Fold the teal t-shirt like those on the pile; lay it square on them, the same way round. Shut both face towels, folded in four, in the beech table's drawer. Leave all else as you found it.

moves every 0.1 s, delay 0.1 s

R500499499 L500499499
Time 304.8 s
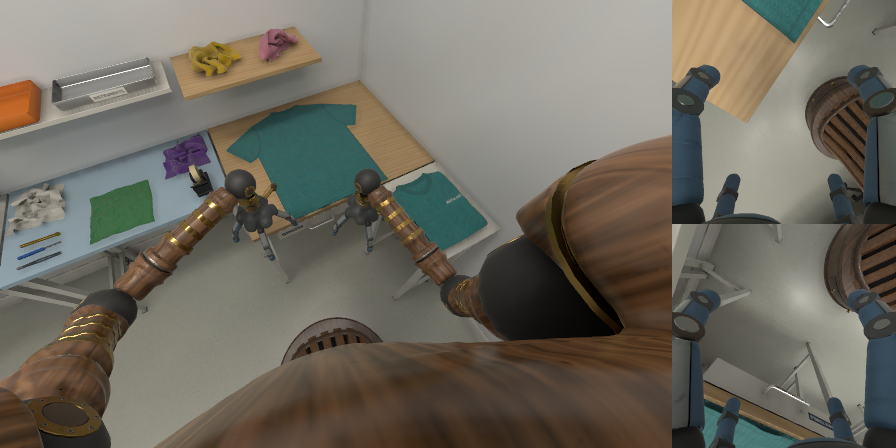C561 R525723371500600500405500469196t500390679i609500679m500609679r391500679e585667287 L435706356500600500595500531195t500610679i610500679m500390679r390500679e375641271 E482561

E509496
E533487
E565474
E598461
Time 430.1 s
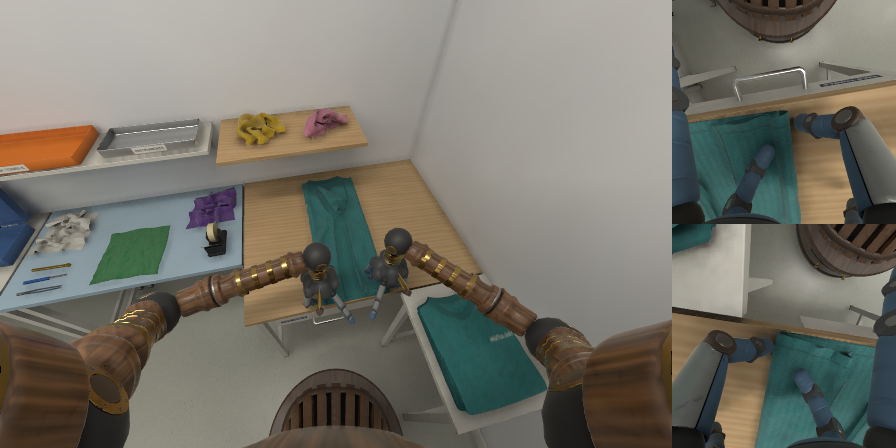C552 R546722353500600500408500539044t500468679i644500659m500532679r354500658e623649282 L487722340500600500432500426043t500531679i646500658m500469679r354500658e391649298 E500552

R499502499 L499501499
R499501499 L499502499
R500501499 L500502499
L500502499
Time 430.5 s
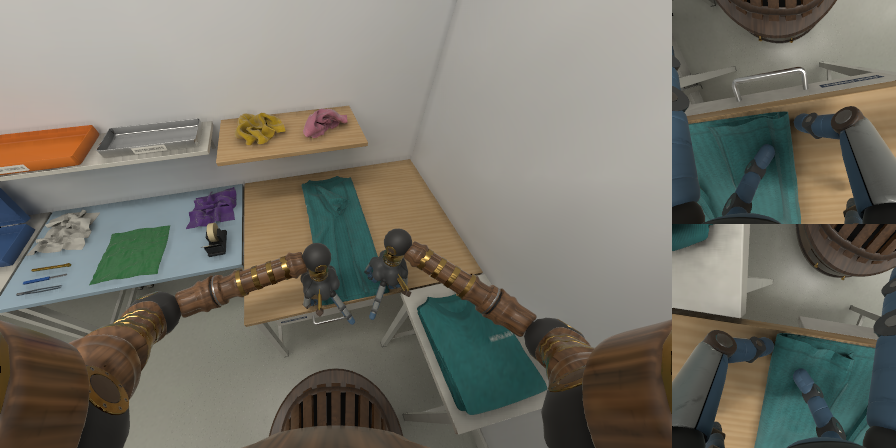C552 R546723353500600500408500539044t500468679i644500659m500531678r354500658e622649282 L487723340500600500432500426043t500531679i646500658m500469679r354500658e392649298 E500552

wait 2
R500501499 Lm500498501
Rm500501501 L499502499
hold
R499501500t500501500i502500498m500499500 Lt500499500m500501500
Rt500506498i499500500m500492497r502500501 L500501499t500495498i498500502m500507498r503500502
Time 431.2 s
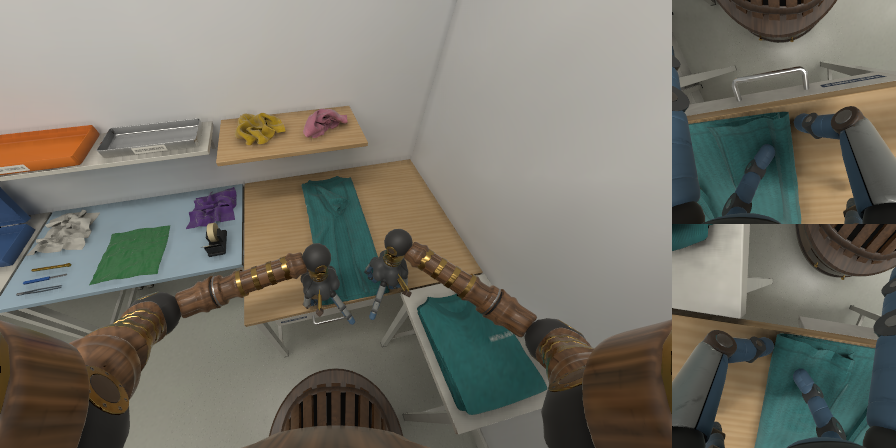C552 R546723353500600500408500539044t500468679i644500659m500532678r354500658e622649282 L487723340501600501432501426042t500531679i646500658m500469678r354500658e391649298 E500552

Rt500501500i502500498m500499500r500500499 L500502499t500499500i500501500m500501500r501500500
Rt500506498i501500499m500492497r502500501 Lt500495498i498500502m500507497r503500503
Rt500512494i500500499m500482491r506500505 L500501499t500501501i501500499m500498502r498500498
R499501499t500520489i496500503m500473484 Lt500498499m500502499r499500500
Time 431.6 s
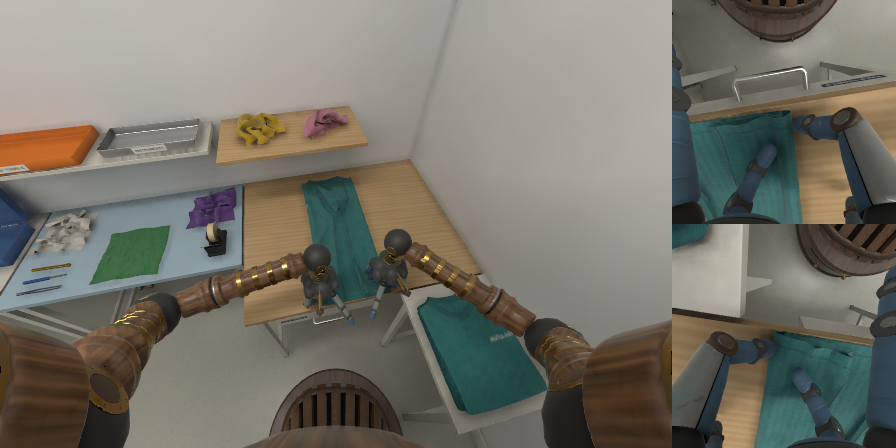C552 R546723353500600500408500539036t500472678i641500662m500527677r356500658e622649282 L487724340501600501432501426036t500529678i645500658m500473677r356500659e392649297 E500552

Rt500515492i493500505m500478488r508500506 L500500499t500492496i497500502m500512495r503500502
Rt500506498i495500504m500492497r508500506 Lt500500501i501500498m500497502r497500497
R500500499t500498503i497500502m500503505r508500506 L500501499t500499500i501500499m500501500r497500497
R500501499t500496504i499500500m500507506r508500505 L500501499t500495498i501500499m500507497r499500499
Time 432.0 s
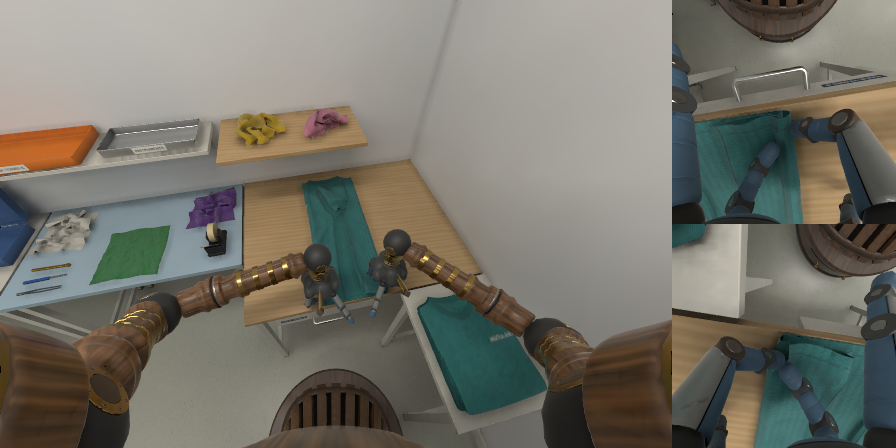C552 R546724353500600500408500539000t500488670i630500670m500505666r364500665e622649282 L487724340500600500432500426024t500523675i640500663m500480674r360500663e392649298 E500552

Rt500496504i499500501m500507506r508500505 L500502499t500488494i497500502m500514493r504500503
R499501500t500499504i496500502m500504506r508500505 Lt500492496i493500505m500510495r507500505
R499502500i495500503m500503505r508500505 Lt500498500i494500505m500503499r506500505
R500503499t500501503i499500500r505500503 L499500499t500503503i497500502m500496504r504500502
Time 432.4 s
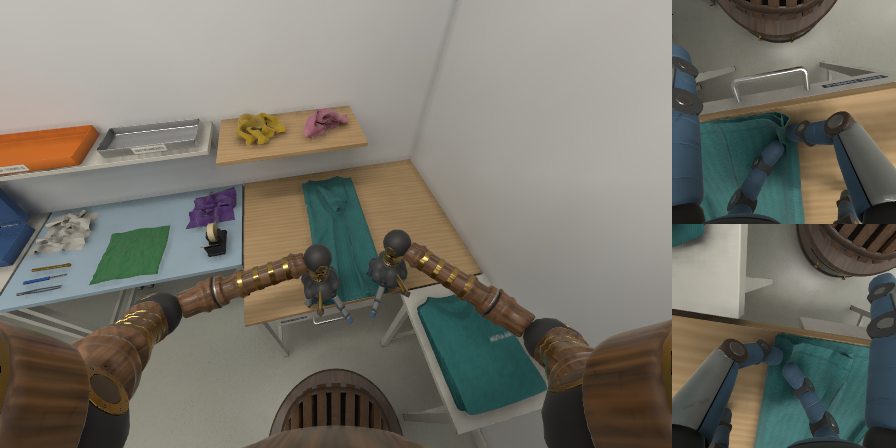C552 R546725353500600500408500539007t500485674i629500671m500511673r373500672e622649282 L487725340500600500432500426008t500516672i634500668m500488670r366500667e392650298 E500552

R500503499t500499503m500503504r498500499 L499501499t500505503i499500500m500493505r501500501
R499503499500499500500t500497503i504500497r492500495 L500502500t500504503i500500499m500493505
R499503499i506500496m500504503r489500493 Li499500500r502500501
R500503499i508500495m500505503r490500493 L500502500t500503503i499500500m500492505r497500498
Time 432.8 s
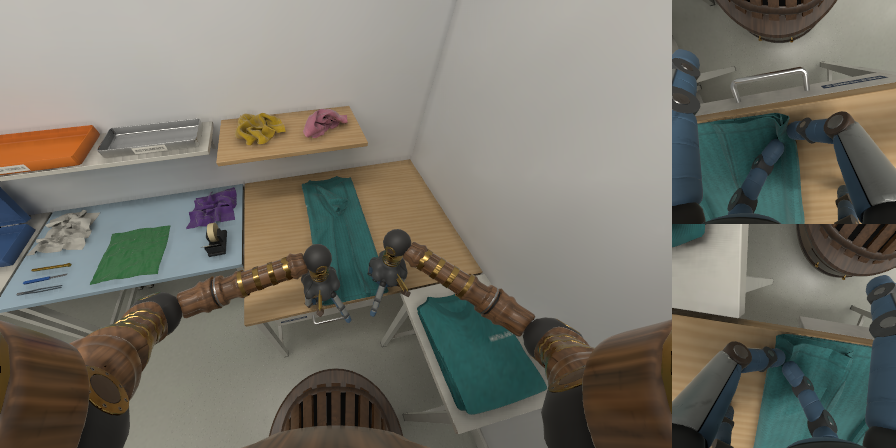C552 R546724353500600500408500539002t500488676i628500671m500510675r375500673e622649282 L487725341500600500432500426013t500519675i629500670m500486672r370500670e392650298 E500552

Rt500495502i507500495m500506503r492500495 Li501500500r495500496
R499502499t500491503i509500494m500510504r491500494 L500502500t500505503i507500495m500491505r490500492
Rt500488503i510500492m500514504r490500492 Lt500507503i515500489m500489505r488500490
Rt500487503i510500492m500515504r491500492 Lt500507503m500489505r488500490
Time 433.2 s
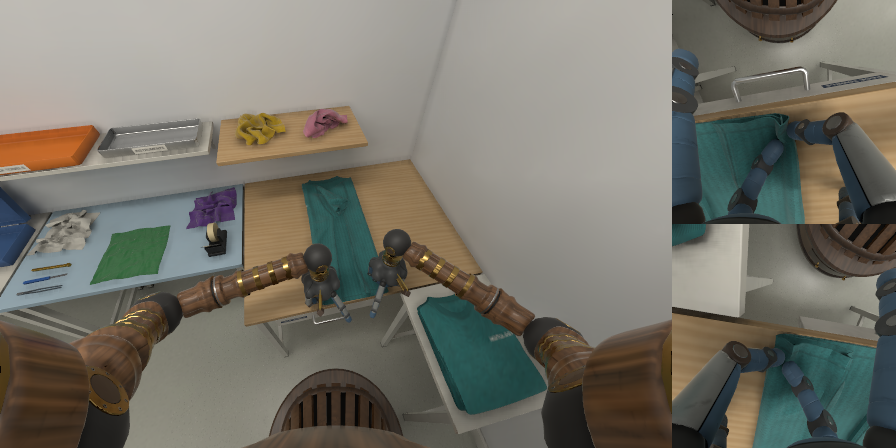C552 R546724353500600500408500538004t500487676i636500665m500511675r363500665e622649283 L487724341500600500432500426014t500519676i631500669m500485673r366500667e392650298 E500552

Rt500488503m500516504 Lt500508503i511500491m500488506
Rt500489503m500516505r496500497 L500502499t500508504m500487507
Rt500489504i502500498m500516506 Lt500509504m500486507
R500501499t500490504m500516506 Lt500508504m500484508
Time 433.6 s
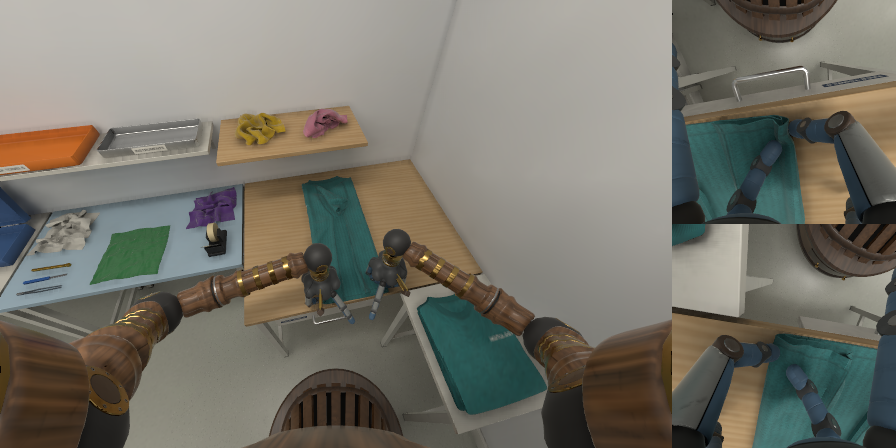C552 R546724353500600500408500538021t500478676i645500658m500519675r354500657e622649283 L488724341500600500432500426021t500522677i645500658m500482675r355500658e392650298 E500552

R500502499t500497502m500506503r501500501 L499503499t500502501m500493504
Rt500508497i497500503m500492497r504500503 L499503500t500497499i497500503m500501500r503500502
R499502499t500516492i493500506m500480490r507500506 L500503500t500492496i492500506m500507497r506500505
Rt500520489m500473484r508500507 Lt500490495m500509495r508500506
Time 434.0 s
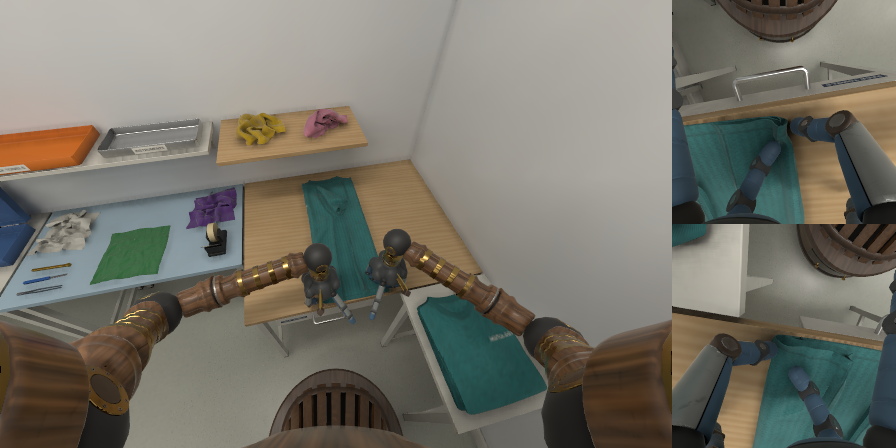C552 R546724353500600500408500538026t500476677i646500658m500521676r355500658e622649283 L488724341500600500432501426024t500524678i646500658m500480676r355500658e392650298 E500552

R499501499t500517490i492500506m500476484r508500506 L500501499t500488494i492500506m500513493r508500506
R499500499t500510495i492500506m500486491r508500506 Lt500487493i492500506m500517490r508500506
R499500499t500509495i492500506m500492495r508500506 L500500499i492500505m500513492r508500505
R499501499t500508496i492500505m500494498r508500505 L500501499t500494497i492500505m500509495r508500505
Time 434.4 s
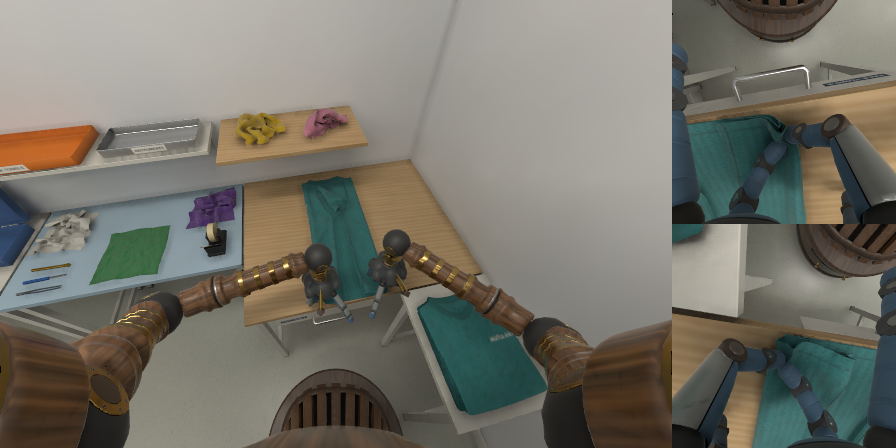C552 R545725353500600500408500538000t500488673i636500665m500504667r365500666e622649282 L488724341500600500432500426001t500512672i636500665m500491670r364500665e393650298 E500552

R499503499t500507497i492500505m500497501r508500505 Lt500496498i492500505m500507497r508500505
Rt500506500i492500505m500501505r506500504 L499501499t500497499i492500505m500505498r507500504
R499502499t500503501i492500505m500502505r507500504 L499502499t500498500i492500504m500502500r507500504
Rt500499503i493500504m500503504 L500502499t500500501i491500504m500498502r507500504
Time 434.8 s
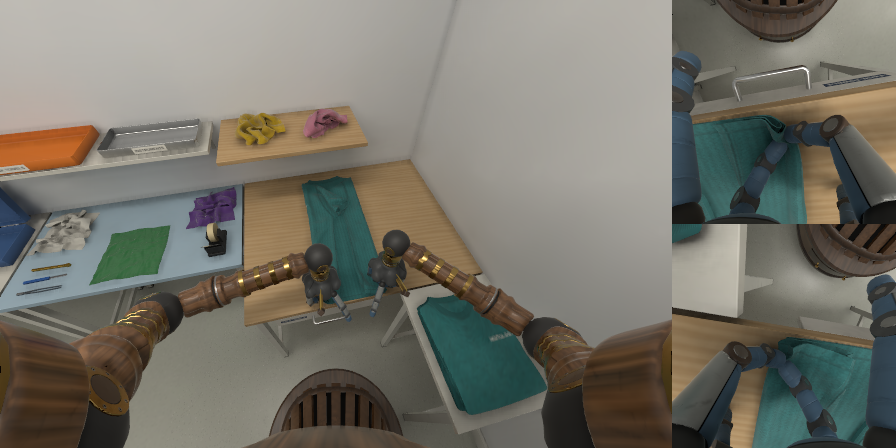C552 R545725353500600500408500538000t500491673i627500672m500505670r373500672e621649282 L488725341500600500432500426001t500513674i626500672m500492671r373500671e393650298 E500552

Rt500499503i497500501m500503504r502500501 L500502499t500502502i492500504m500496504
Rt500498503i501500499m500503504r499500499 Lt500503503i497500502m500494505r504500503
Rt500497503i505500497m500504504r496500497 Lt500503502i500500501m500496503
R500503499t500493503i513500492m500507504r488500492 L500503500t500502502m500496503
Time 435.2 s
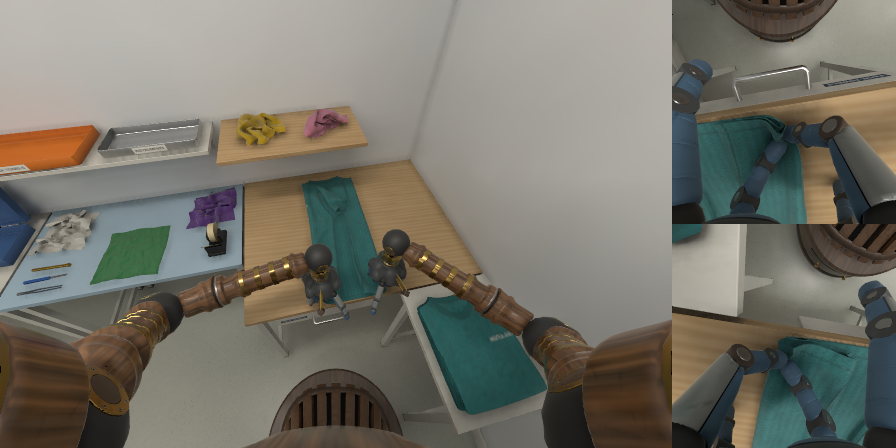C552 R545724353500600500408500538000t500492675i621500675m500507674r377500674e622649283 L488725341500600500432500426002t500513674i617500676m500491672r380500675e393650298 E500552

R499503499t500490503i516500489m500511504r484500489 L500503500t500503502i503500499m500495504r499500500
R499502499t500489503i516500489m500513505r482500487 L500502500t500503502i505500498m500494504r496500498
Rt500489503i514500489m500514505r487500490 Lt500504502i507500496m500493504r493500496
Rt500490504m500514506r491500493 Lt500504502i508500495m500493504r492500495
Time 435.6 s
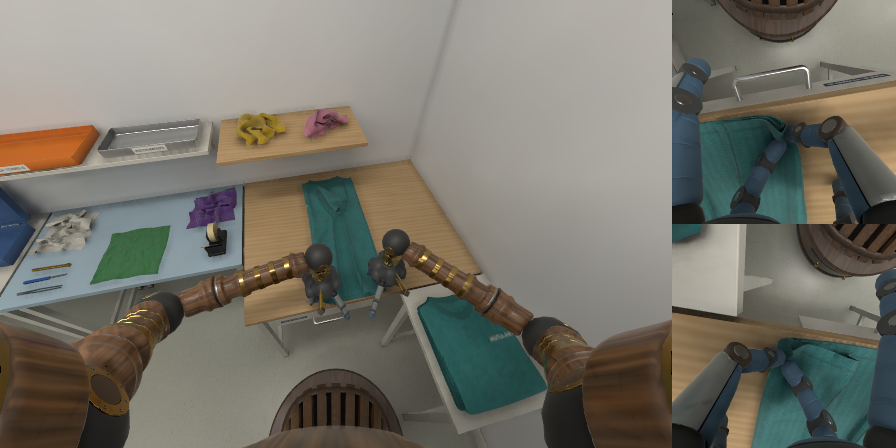C552 R545724354500600500408500538001t500488676i634500667m500509674r365500666e621649283 L488725341500600500432500426002t500513675i620500676m500491673r380500675e393650299 E500552

Rt500493504i505500495 Lt500501501i508500495m500497502r491500495
Rt500498502i502500499m500505503r499500500 Lt500497499i504500498m500503499r497500498
R500502500t500503499i497500503m500496499r504500503 L500502500t500493496i497500502m500508495r504500502
Rt500508496i494500505m500490495r508500507 Li492500504m500508496
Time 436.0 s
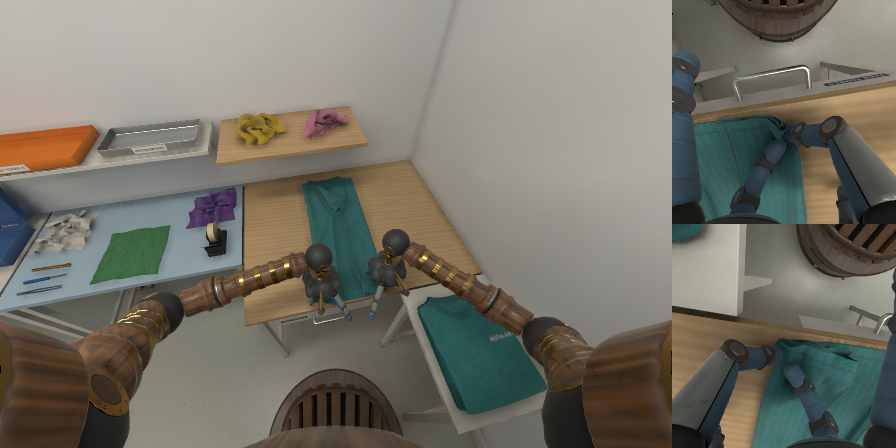C552 R545724354500600500408500538010t500484677i645500658m500513675r353500657e621649283 L488725341500600500432500426003t500513675i629500670m500491673r370500670e393650298 E500552

R499502499t500513492i492500506m500482489r509500507 Lt500488493i494500504m500515490r507500504
Rt500513492i492500506m500482488r507500506 Lt500485491i494500503m500519487r507500504
R499500499t500510494i492500506m500485491r506500504 Lt500485490i494500503m500520486r507500503
R499501499i492500505m500487492r503500502 L500502499i496500502r505500502
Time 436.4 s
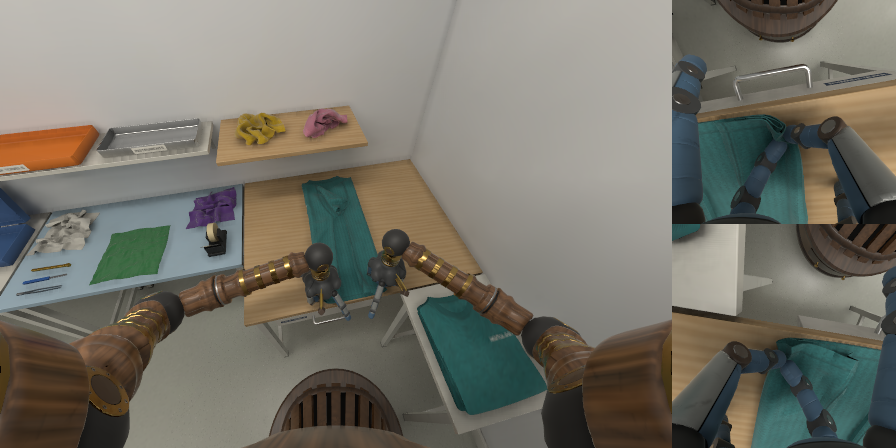C552 R545725353500600500408500538000t500490674i638500664m500506672r366500668e621649283 L488725341500600500432500426000t500512675i623500674m500492672r378500674e393650298 E500552

Rt500509495i492500505m499489493r503500502 Li496500502m500519486r504500501
Rt500508495i492500505m500490493r506500503 Lt500486491i497500501m500519487r502500501
Rt500507496i492500505m500491495r505500503
R500502499t500506497i492500505m500493496r504500502
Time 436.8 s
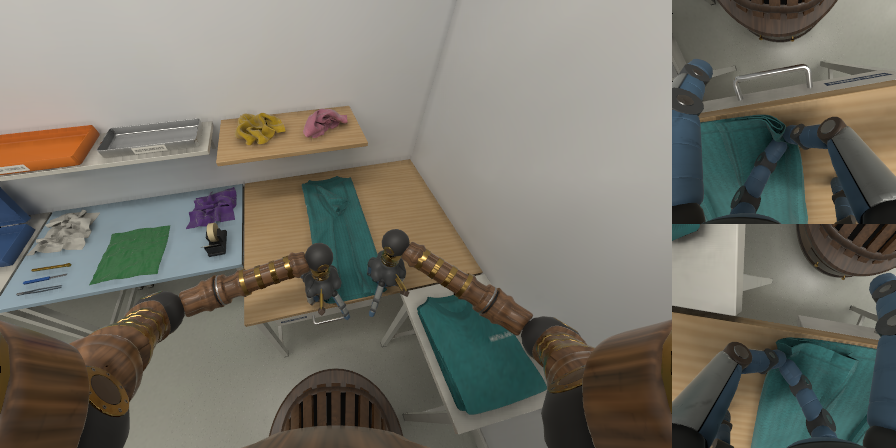C552 R545725353500600500408500538000t500490675i629500670m500505672r371500671e621649283 L488725341500600500432500426000t500512674i617500677m500492672r384500676e393650298 E500552

Rt500512493i492500504m499485490r505500503 L500503500t500483488m500523482
R499502499t500513492i492500504m500483488 Lt500482488m500524482
R498502500t500518488m500477482r505500502 L500502500t500482487m500525481
Rt500518488m500477482
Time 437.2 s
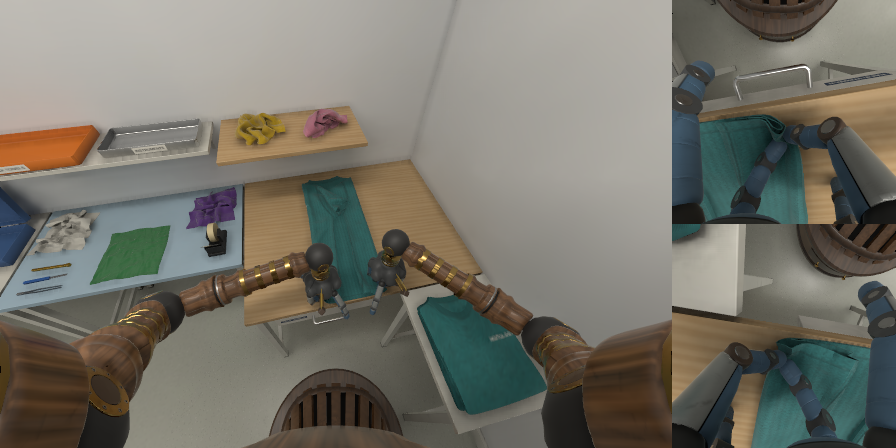C552 R545725354500600500408500538000t500491674i619500675m500504672r377500674e621650283 L488725342500600500432500426000t500511674i616500677m500492672r384500677e393650299 E500552

Rm499476481r502500501 L501502501
Rt500518487r504500502
Rr505500502
Rr503500501
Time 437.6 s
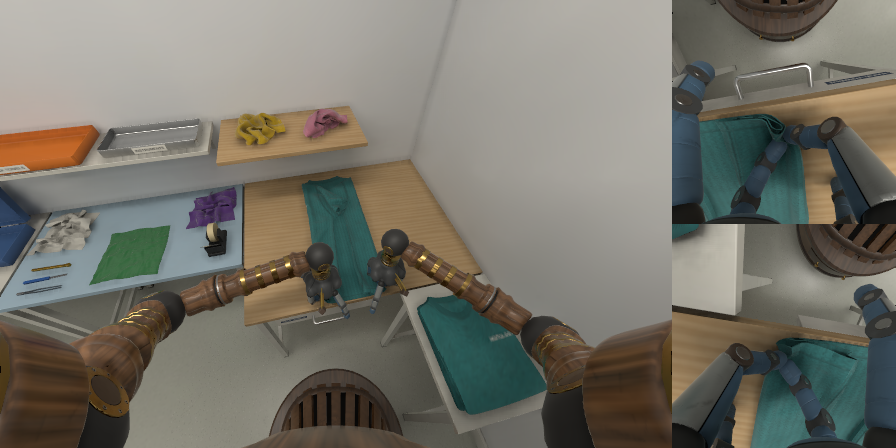C552 R545725354500600500408500538000t500491674i616500677m501504672r380500676e621650283 L489725342500600500432500426000t500511674i616500677m500492672r384500677e394650299 E500552

Rr502500500
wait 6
R499499499 L500500499
R499496499 L500497499
R500494499 L499495498
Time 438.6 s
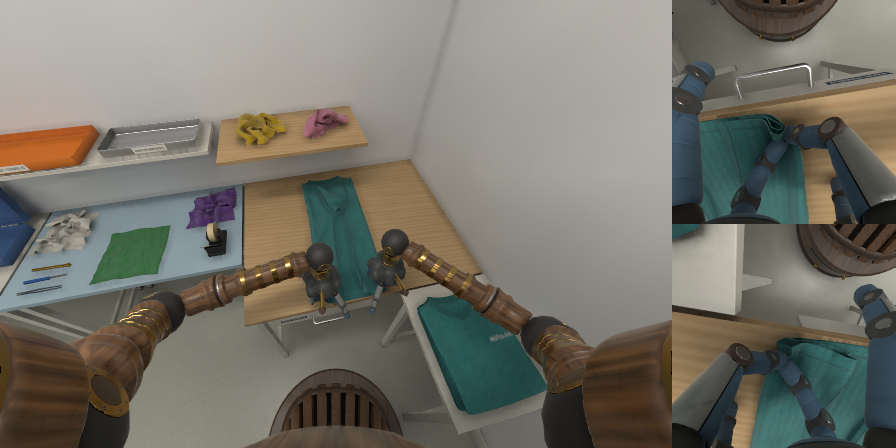C552 R544724354500600500408500538000t500491674i616500677m500504672r385500677e621650283 L489725342500600500432500426000t500511674i616500677m500492672r384500677e394650299 E500552

R501492498 L499493497
R501491497 L499491497
R501491497 L499491498
R501492498 L498493498
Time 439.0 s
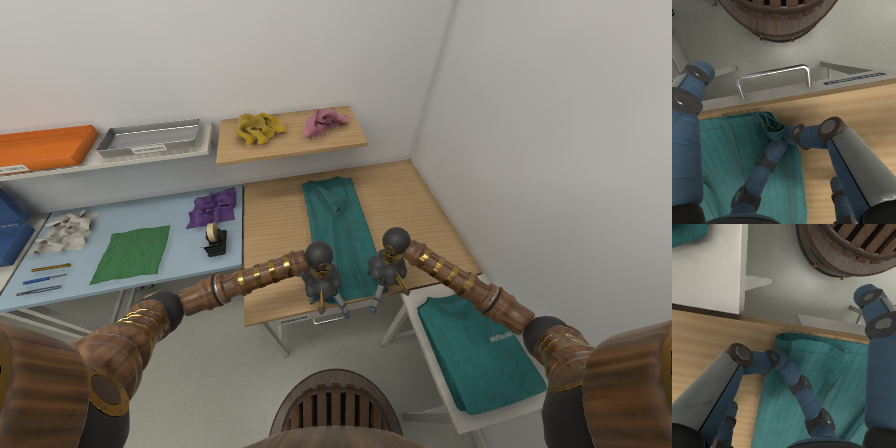C552 R545721353500600500408500538000t500491674i616500677m500504672r385500677e622649283 L488721341500600500432500426000t500511674i616500677m500492672r384500677e393649299 E500552

R501494499 L499494498
hold
hold
hold
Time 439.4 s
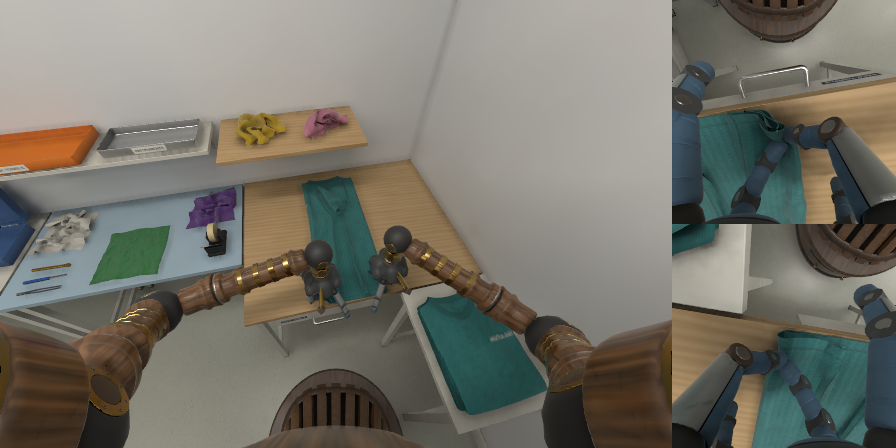C552 R545719353500600500408500538000t500491674i616500677m500504672r385500677e623648283 L488720341500600500432500426000t500511674i616500677m500492672r384500677e393649299 E500552

R501499500t500517488i499500500m500478483
R502498501501500501500t500515490m500480485 L499499499
R502498501501500502500t500510494i508500496m500487491r492500497
R502499501501500502500t500498500i517500491m499502501r484500491
R503499502501501502500t500486503i523500486m499518506r477500487
